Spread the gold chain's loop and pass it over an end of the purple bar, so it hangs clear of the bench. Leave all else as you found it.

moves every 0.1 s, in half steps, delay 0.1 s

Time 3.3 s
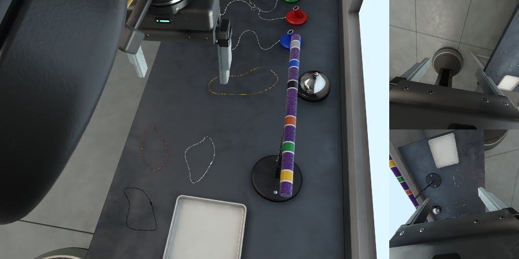C557 R483597332500600500402500520110e474521269 L366608376500600500598500480110e308515347

hold
R500504500 L500504500
R500518500e500518500 L500518500e500518500
R500536500e500536500 L500536500e500536500
R500552500e502550500 L500552500e500548502
R500554500e504550499 L500554500e501550504
R500550500e504548501 L500550500e501546502
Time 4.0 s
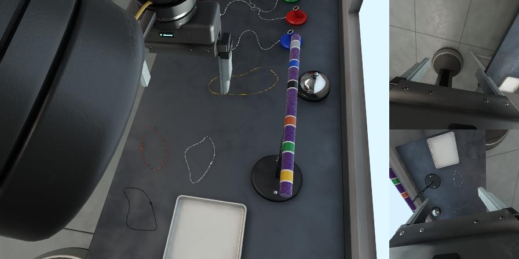C557 R483604332500600500402500521110e475527269 L366615376500600500598500480110e308520347

R498544500e500544500 L498544500e500544500
R498542500e500544500 L498542500e500544500
R498534500e496540499 L498536500e499542496
R500518500e494526501 L500520500e497528493
hold
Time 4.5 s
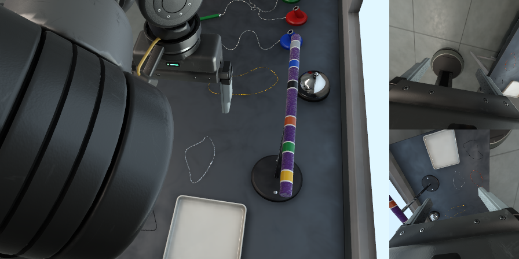C557 R483616332500600500402500520110e474540269 L365627376500600500598500480110e308533347

hold
hold
hold
hold
R503506505500498500500
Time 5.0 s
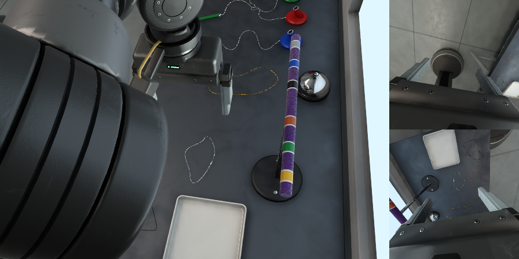C557 R483616332500600500402500521110e474540269 L365627375500600500598500480110e308533347

R505512512500494498491
R511522523501486496500
R515532532503480495480
R522544546504474493500
R528552554504470491488
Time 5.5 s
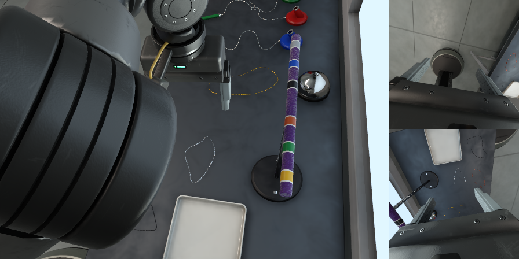C557 R486621337503600501401502510090e476542275 L365627376500600500598500480110e308533347

R531558561505466489500
R530558563507464489488
R530560565507462489500
R530560563507462489489
R530560565507464489500
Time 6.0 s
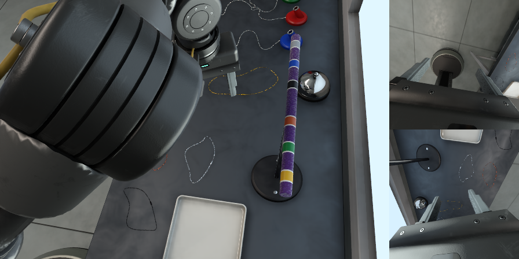C557 R493634350509599506402510483066e478547286 L365627376500600500598500480110e308533347

R530560565507464489488
R530558565505464489500
R530558565505462489489
R530558565507462489500
R530560565507464489488
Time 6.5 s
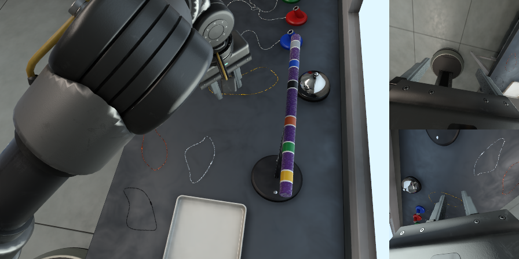C557 R501649366515598513413519454032e480555300 L366627376500600500598500480110e308533347

R530560565507464489500
R530558565507464489489
R528556564507464489500
R527554562507464489497
R523548553504470491500
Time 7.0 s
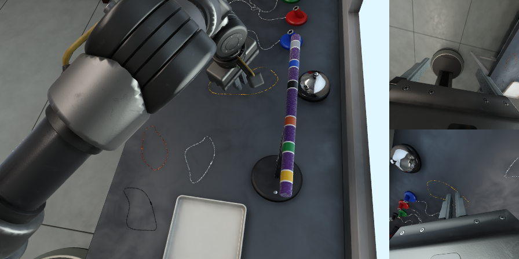C557 R508664382518596523434529431009e480566313 L366627376500600500598500480110e308533347

R519538543504476493495
R513524530503484495500
R508514518503488497500
R502506509
hold
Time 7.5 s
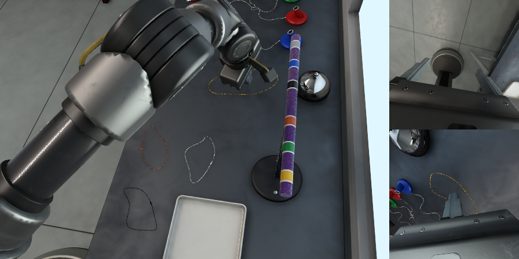C557 R513673392518594528450533420000e479575321 L366627376500600500598500480110e308533347

hold
hold
R500506502502500500500
R498514501
R497528503501500502500
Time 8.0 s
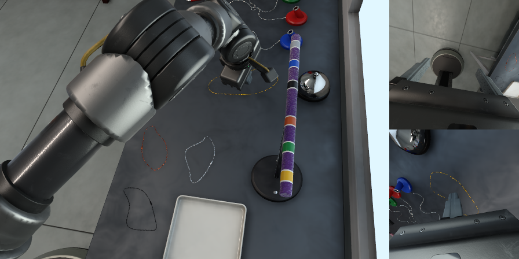C557 R513675393518594530451534420000e480576321 L365627376500600500598500480110e308533347

R495536505503500505500
R495536503
R494528499
R494516492500500502500
R491508486497500503500
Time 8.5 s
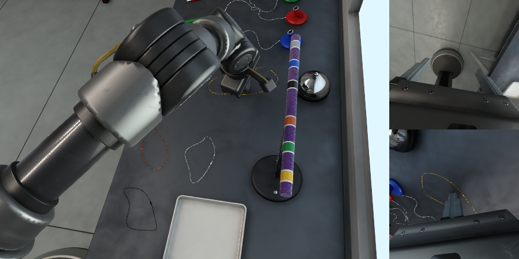C557 R511682393515594531450534420000e481581322 L366627376500600500598500480110e308533347

R486504472490500506500
R481504460482500508500
R477504449474500512500
R474504445472500514500
R477498451474500512500
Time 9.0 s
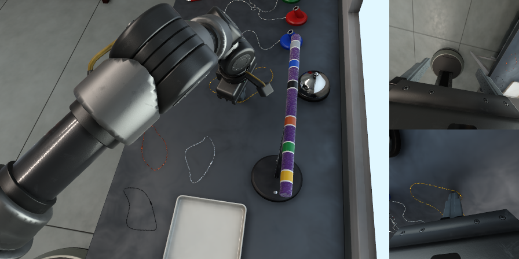C557 R507683384508598517448518417000e480579322 L365627376500600500598500480110e308533347

R482490463477500509511
R487478476482500508500
R492474484486500507516
R494474490490500506500
R494480490493500503500
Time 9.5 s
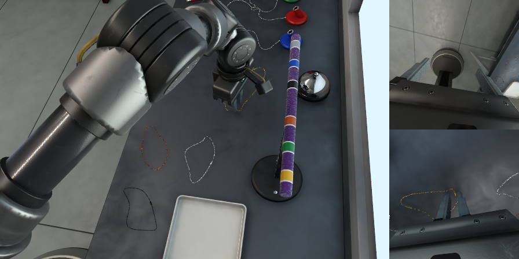C557 R503678377501600502447502415016e477575324 L366627376500600500598500480110e308533347

R496490493496500501500
hold
hold
hold
R500504502500496500503
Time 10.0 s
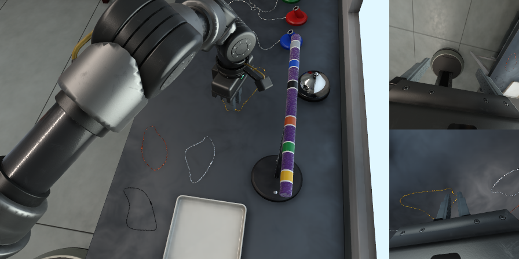C557 R503677376500600500447500415016e476574324 L366627376500600500598500480110e308533347

R501510502500492500507
R503520505500488500500
R503526505500486500500
R501526504500488500500
R500522502
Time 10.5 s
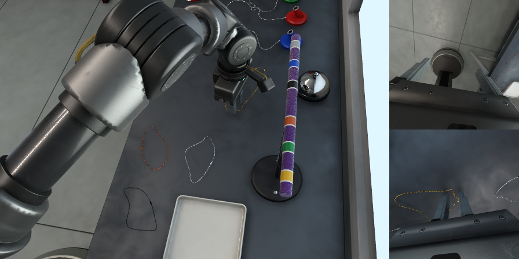C557 R503682377500600500456500410023e476578327 L366627376500600500598500480110e308533347

R500514500500498500500
R500508500
R500506500
hold
R500508500500500500477
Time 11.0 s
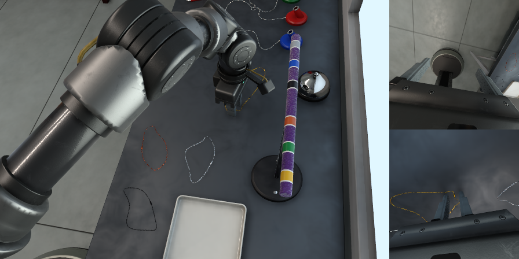C557 R503683378500600500457500410023e476579327 L365627375500600500598500480110e308533347

hold
hold
hold
hold
hold
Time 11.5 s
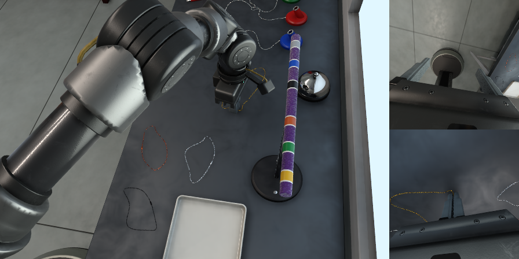C557 R503683377500600500457500410002e476579327 L365627375500600500598500480110e308533347

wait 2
R502502500
R502494499
R502478499500502500500
R499458496500506500500
R497440493500508500500
R498428491500510500500
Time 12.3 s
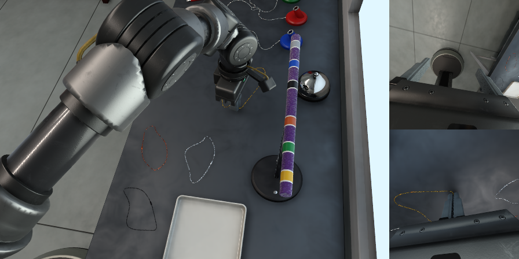C557 R504679377500600500455500411002e476576326 L366627376500600500598500480110e308533347

R502412490500512502500
R501400488500516502500
R501392486498518500500
R500390484498520500500e484446474
R500390482498520500500e488454471
